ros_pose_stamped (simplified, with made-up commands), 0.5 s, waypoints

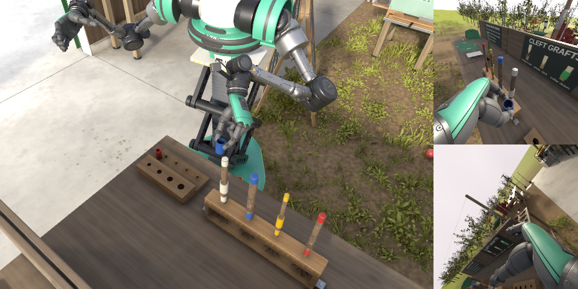R 489 -270 425, 35 94 4, 93 -34 -9, 96, tips 15 -12 123, 21 106 124, 4 106 125, -13 107 122, -28 104 102. L 547 265 256, 56 -27 -78, -44 -90 0, 11, tips 15 -29 124, 15 -65 125, 6 -45 62, -10 -42 56, -22 -41 51. Base. Camera 1144 567 953, -61 -32 -73, -47 88 0
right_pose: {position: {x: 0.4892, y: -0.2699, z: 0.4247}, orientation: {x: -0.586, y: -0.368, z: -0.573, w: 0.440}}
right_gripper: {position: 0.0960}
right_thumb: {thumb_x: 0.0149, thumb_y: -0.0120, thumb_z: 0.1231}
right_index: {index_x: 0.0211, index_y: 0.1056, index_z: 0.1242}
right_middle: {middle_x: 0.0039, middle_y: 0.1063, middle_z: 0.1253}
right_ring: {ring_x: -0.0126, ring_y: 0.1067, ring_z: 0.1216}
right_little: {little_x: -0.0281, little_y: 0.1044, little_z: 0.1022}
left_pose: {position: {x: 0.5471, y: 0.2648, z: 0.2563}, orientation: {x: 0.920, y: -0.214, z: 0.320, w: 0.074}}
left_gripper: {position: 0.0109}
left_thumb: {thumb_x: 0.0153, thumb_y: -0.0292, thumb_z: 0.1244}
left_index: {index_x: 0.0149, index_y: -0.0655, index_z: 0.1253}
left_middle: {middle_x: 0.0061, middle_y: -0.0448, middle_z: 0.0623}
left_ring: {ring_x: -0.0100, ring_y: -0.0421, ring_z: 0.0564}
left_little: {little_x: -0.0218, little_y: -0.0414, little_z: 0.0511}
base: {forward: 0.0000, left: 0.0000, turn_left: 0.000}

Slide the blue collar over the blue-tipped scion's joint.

right_pose: {position: {x: 0.4895, y: -0.2700, z: 0.4242}, orientation: {x: -0.586, y: -0.367, z: -0.573, w: 0.440}}
left_pose: {position: {x: 0.6213, y: 0.3933, z: 0.3419}, orientation: {x: 0.927, y: -0.146, z: 0.342, w: 0.055}}
left_gripper: {position: 0.0000}
left_thumb: {thumb_x: 0.0162, thumb_y: -0.0446, thumb_z: 0.1196}
left_index: {index_x: 0.0170, index_y: -0.0512, index_z: 0.1211}
left_middle: {middle_x: 0.0065, middle_y: -0.0443, middle_z: 0.0626}
left_ring: {ring_x: -0.0103, ring_y: -0.0419, ring_z: 0.0566}
left_little: {little_x: -0.0209, little_y: -0.0406, little_z: 0.0512}
